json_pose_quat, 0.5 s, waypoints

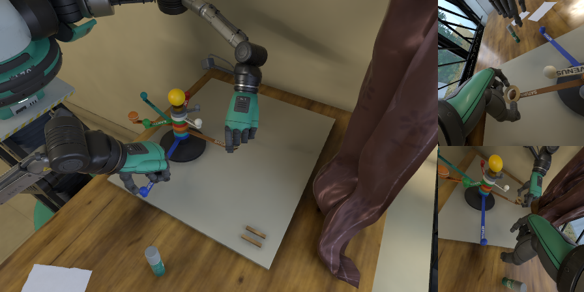R 537 -39 154, 0 0 -100, 32 95 0, 37, tips 15 11 124, 15 82 125, 6 44 75, -10 40 66, -21 39 60. L 618 185 106, -1 1 -100, -31 95 1, 25, tips 17 -19 107, 17 -73 108, 6 -45 63, -10 -42 56, -22 -41 51. Base. Camera 838 -269 641, -34 58 -74, 86 50 0
{"right": {"position": [0.537, -0.039, 0.154], "rotation": [0.000, 0.164, 0.986, 0.000], "gripper": 0.037, "thumb": [0.015, 0.011, 0.124], "index": [0.015, 0.082, 0.125], "middle": [0.006, 0.044, 0.075], "ring": [-0.010, 0.040, 0.066], "little": [-0.021, 0.039, 0.060]}, "left": {"position": [0.618, 0.185, 0.106], "rotation": [0.003, 0.155, -0.988, -0.005], "gripper": 0.025, "thumb": [0.017, -0.019, 0.107], "index": [0.017, -0.073, 0.108], "middle": [0.006, -0.045, 0.063], "ring": [-0.010, -0.042, 0.056], "little": [-0.022, -0.041, 0.051]}, "base": [0.000, 0.000, 0.000]}

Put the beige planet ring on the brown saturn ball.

{"right": {"position": [0.537, -0.039, 0.155], "rotation": [0.000, 0.163, 0.987, 0.000], "middle": [0.006, 0.044, 0.074]}, "left": {"position": [0.618, 0.185, 0.092], "rotation": [0.003, 0.158, -0.987, -0.006], "gripper": 0.010, "thumb": [0.017, -0.024, 0.105], "index": [0.018, -0.067, 0.106], "little": [-0.022, -0.041, 0.052]}}
